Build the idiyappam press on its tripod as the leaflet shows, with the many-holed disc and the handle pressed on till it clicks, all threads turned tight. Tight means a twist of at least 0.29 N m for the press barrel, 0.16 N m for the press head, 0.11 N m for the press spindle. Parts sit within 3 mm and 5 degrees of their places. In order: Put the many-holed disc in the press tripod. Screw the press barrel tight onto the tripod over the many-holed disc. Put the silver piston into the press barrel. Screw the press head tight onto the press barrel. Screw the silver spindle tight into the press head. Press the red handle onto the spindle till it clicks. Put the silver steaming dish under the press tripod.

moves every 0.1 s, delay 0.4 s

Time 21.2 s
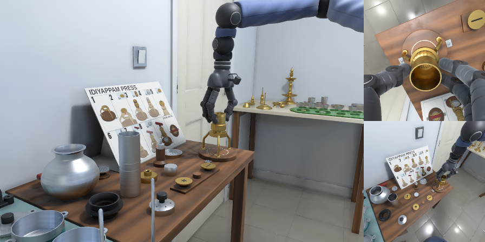C513 R536553504499600500424499435049t500464676i515535678m485537678e639444531

R499498499500453500500e499495498
R499498498500452500500
R499498498500452500500
R500499498500452500500e500496499
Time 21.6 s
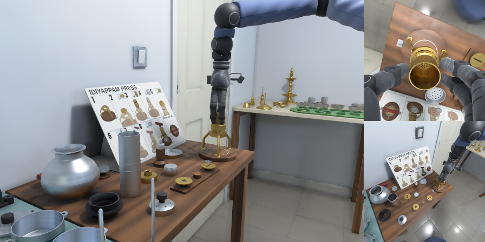C513 R536553505500600500486500401053t500462676i515537678m485537678e638442530

R500499498500452500500
R499498497500453501500e500496498
R500498498500452501500
R500498498500452500500
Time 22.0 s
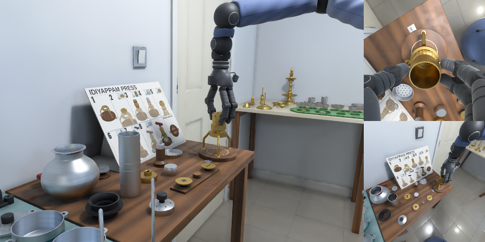C513 R536553505500600500555500416053t500462676i515537678m485537678e637440530

R500498498500453500500
R500499498500455500500
R501498498500454500500
R501498497500453501500
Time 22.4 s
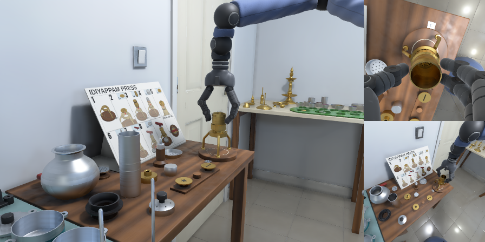C513 R535553504500600500597500474053t500462676i515537678m485537678e637437529

R501499498500453501500t500504500i500495500m500495500e501498499
R501499498500452500500
R500498498500457500500t500504500m500494500
R500498498500474500500t500504500i500501500m500495500
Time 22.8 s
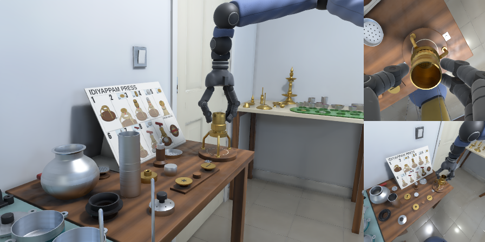C513 R535553504500600499586500551053t500462676i515537678m485537678e636436528

Rt500504501i500501500m500499500
R499498498501499501500t500504501
Rt500504499i500495499m500494499
R500499499500500500500t500513495i500487497m500486496
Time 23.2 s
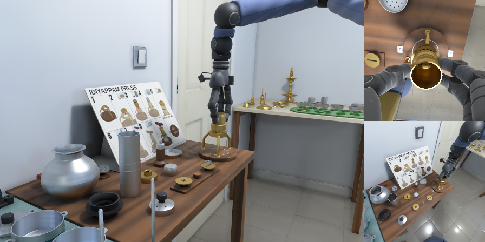C513 R536553504500600499542500591046t500465676i515534678m485533678e636435528

Rt500522491i500480494m500478493
Rt500523491i500480495m500478493
R500498498500505500500t500524491e499499499
R499498499500522500500e501500500
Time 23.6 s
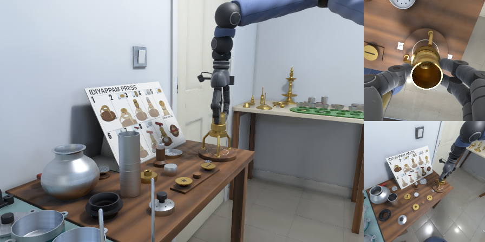C513 R536553504500600500535500594042t500468677i515534678m485532679e636435528

R499498499500539500500m500478494
R499498499500546500500
R500498499500548500500e502509504
R500498499500548500500
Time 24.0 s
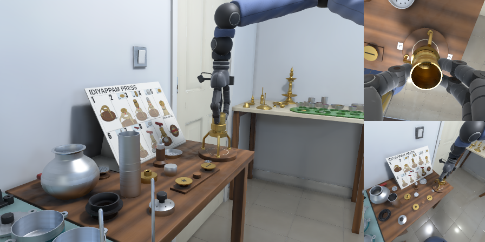C513 R536553504500600500537500593040t500469676i515532677m485531678e636434527

R500498499500548500500e502508503
R500498499500548500500
R501498499500548500500e503506502
R501498499500548500500
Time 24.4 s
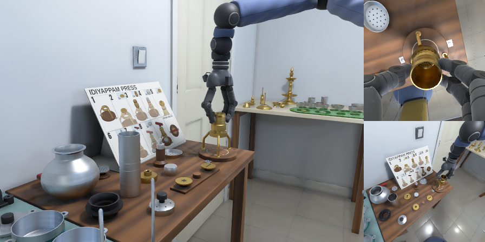C513 R535553504500600500586500552040t500469676i515532678m485530678e636436528

R501498499500548500500
R501498499500548500500e503508503
R501498498500548500500
R501498498501548500500e502506502
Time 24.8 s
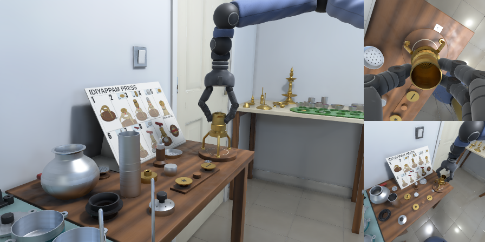C513 R535554504500600500598500482039t500469676i515532678m485530678e636439529

R501498498500548500500
R502498498500547500500e502506502
R502498498500548499500
R502498498500548499500
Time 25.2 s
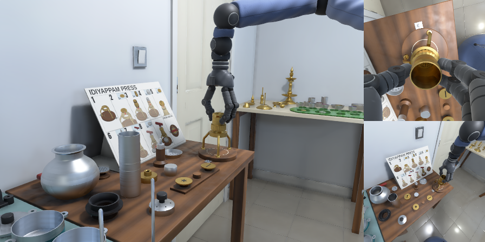C513 R535554505500600499561500421039t500469676i515531678m485530678e637441530

R501498497500547500500e503506502
R502498497500548500500
R501498497500548500500e502506502
R501498497500547500500
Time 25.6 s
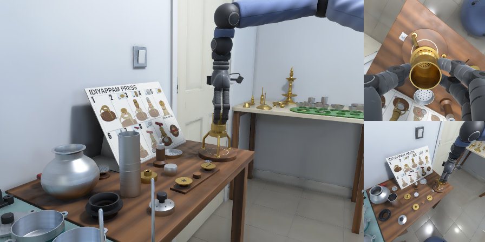C513 R536554505500600500493500400039t500468676i515531678m485530678e637443531

R501498496500547500500e500505501
R501498496500548499500e500506502
R501498496500547499500e500506502
R500498496500548500500t500521493i500485496m500483495e502506502
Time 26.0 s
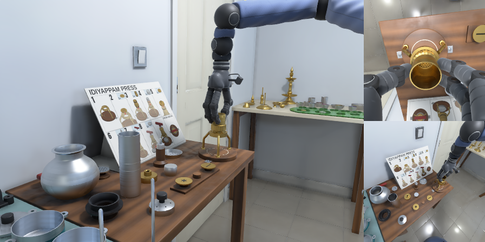C513 R536554505500600500429499430039t500468676i515531678m485530678e638445532

R500498496500548500500t500509498i500494499m500493499e501506502
R500498496500547500500t500499500i500501500m500501500e501506502
Rt500498500i500502500m500501500e500503501
R500499498500487500500t500497500i500503500m500502500
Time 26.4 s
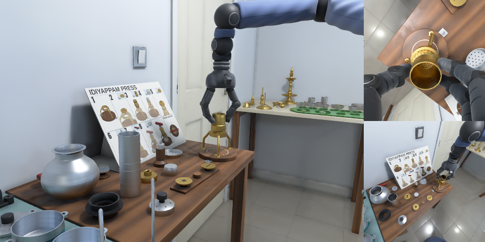C513 R536554505500600500400500503039t500468676i515531678m485530678e638448532

R500499499500460500500t500496500i500503500m500503500
R501499499500452500500t500496500e501498499
R500498499500452500500t500498500
R500498499500452500500t500499500i500501500m500502499e500497499
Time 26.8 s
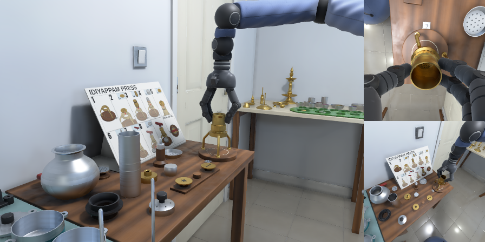C513 R536554504500600500414500552044t500467676i515533678m485533679e638448533

R500499499500451500500t500499500
R500498500500452500500i500501500e500498499
R500498500500453500500m500501500
R499498499500452500500e500496499
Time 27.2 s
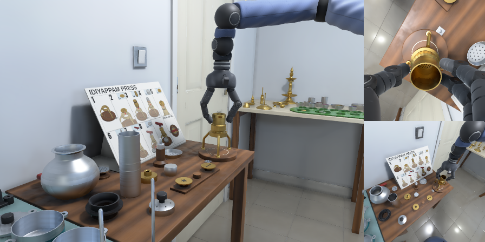C513 R536554504500600500401500489050t500463676i515536678m485535679e638447532

R499499499501451500500
R499498499501452500500e500497499
R500499498500452500500
R500498498500453500500e501497499
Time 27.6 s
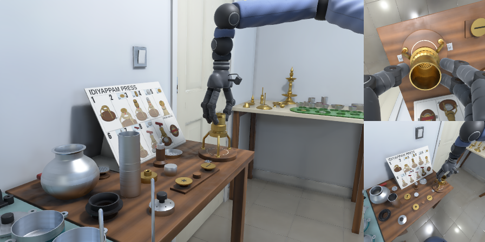C513 R536554505500600499433499426052t500462676i515537678m485537678e638446532

R499498499500453501500
R499498498500452501500e501497499
R500499498500452500500
R500499498500452500500e499495498
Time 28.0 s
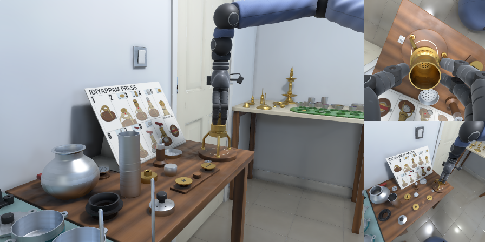C513 R536554505500600500501500400052t500462676i515537678m485537678e637444531

R499499498500451500500i500499500m500499500
R500498498501451500500t500504500i500495500m500495500
R500498498500452500500e501496499
R500498498500463500500t500504500i500495500m500495500
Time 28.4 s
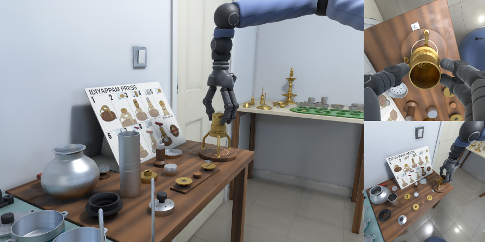C513 R536554505500600499573500432052t500462676i515537678m485537678e637440530

R500498498500482501500t500504500i500499500m500495500
Rt500504500m500501500
Rt500499500m500499500
Rt500508498i500492498m500493498
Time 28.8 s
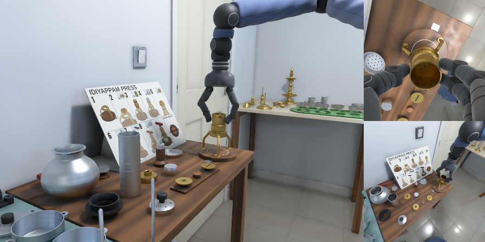C513 R535554504500600500599500489046t500465676i515533678m485533678e636439529

R500499498500511500500t500518495i500484496m500484496
R500499499500530500500t500525491i500479494m500479494e501505502
R500498499500543499500
R501498499500547499500t500525491i500479494m500480494e500506502
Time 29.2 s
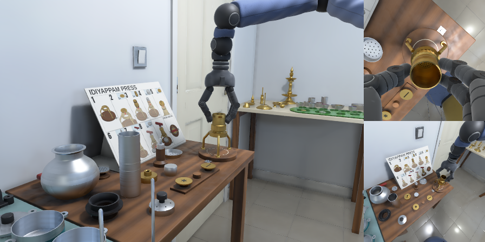C513 R535554504500600499600501505044t500467677i515533678m485533678e637438529

R501498499501547500500
R501498499501547500500e503507503
R501498499500546500500
R501498499500546500500e502506502
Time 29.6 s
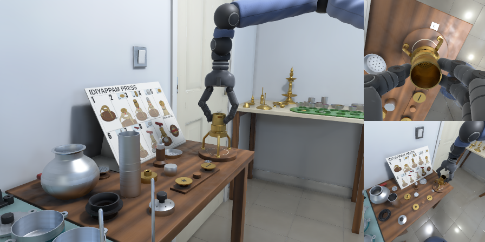C513 R535554504500600499595500467039t500469676i515531678m485530678e636440530

R502498498500547500500
R502498498500548500500e502506502
R502498498500546499500
R502498497500546499500
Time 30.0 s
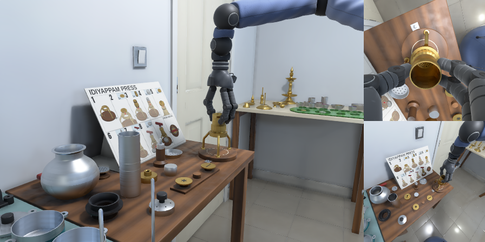C513 R535554505500600500550500413039t500469676i515531678m485530678e637442531

R502498497500547500500e503507502
R502498497500547500500
R502498497500547500500e502506502
R501498496500547500500
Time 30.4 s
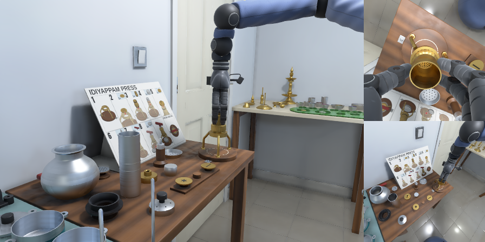C513 R536554505500600500482500402039t500468676i515531678m485530678e637444531

R501498496500547500500e502506502
R501498496499547500500e502505501
R501498496500546500500e501505501
R500498496500547500500e500507502
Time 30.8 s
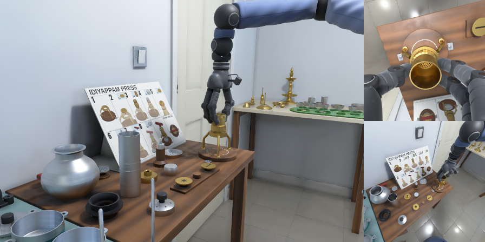C513 R536554505500600500422500438039t500469676i515531678m485530678e638446532

R500498496500544500500e500496499
R500498496500539500500e498478493
R499498496500533500500e498479493
R499498496499528500500e500493497
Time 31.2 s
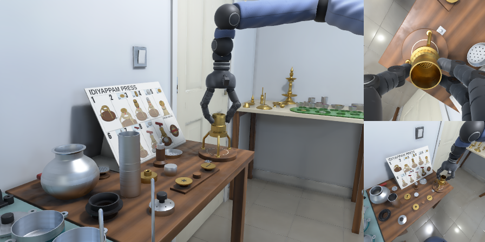C513 R536554505500600500400500504039t500469676i515531678m485530678e638447532

R499498497499518500500
hold
Ri500482494m500478493
hold
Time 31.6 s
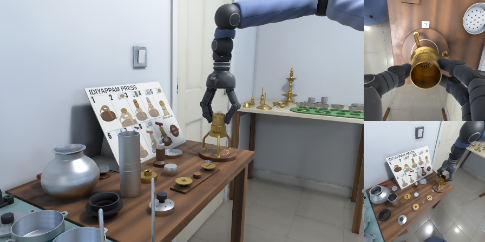C513 R536554504500600500422500562039t500469676i515531678m485531678e637441530

Rt500522492i500484495m500480494
Rt500510497i500493498m500491498
R501497499t500499500i500501500m500500501
Rt500498500i500502500m500501500
R501496499t500497500i500502500m500502500
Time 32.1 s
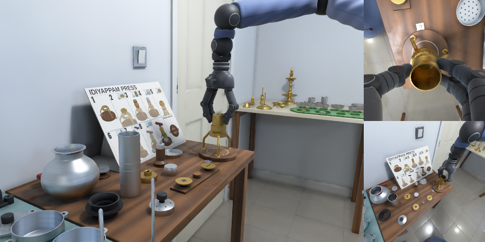C513 R536554504500600499428500570039t500469676i515530678m485532678e637441530

R501487499500495500500t500497500i500503500m500503499
R500474498500486500500t500498500m500502500
R498467496501474500500i500502500m500501500e503484494
R496468493501464500500t500499500e499482493
R487479483500458500500e487483493
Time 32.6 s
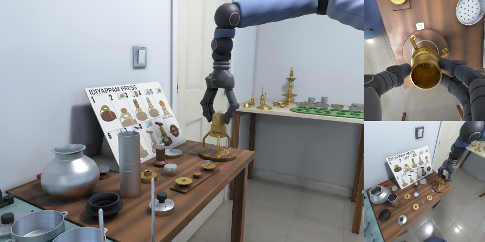C513 R536553504500600499428500570045t500466676i515533678m485534679e637441530

R478494473500456500500e472487494
R469509464500456499500e458491495
R464518459500456500500e450496494
R461525459500456500500e445500493
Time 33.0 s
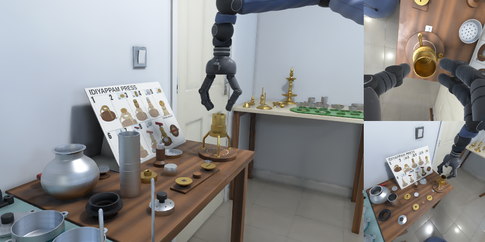C513 R534540500499600500403499524049t500464676i515536678m485536678e637432527

R462529461500457500500e445505493
R461531462499457501500e444507491
R461530463499457501500e446508489
R461528462499457501500e446509486
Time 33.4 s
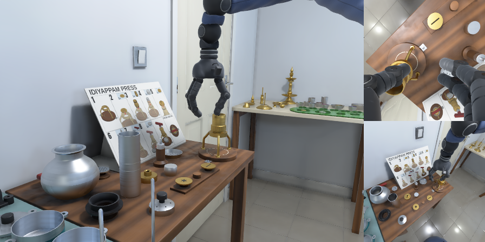C513 R521546486500600500406500467049t500464676i515536678m485536678e621429524

R461527462500457501500e446509483
R468524468500463502500e456509484
R478521477500473501500e470509490
R489513487499484501500e484509496
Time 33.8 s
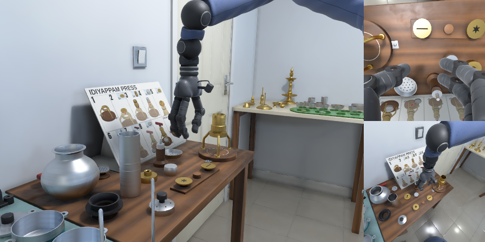C513 R505560469501600500446501416049t500464676i515536678m485536678e595430517

hold
R500499499
hold
hold
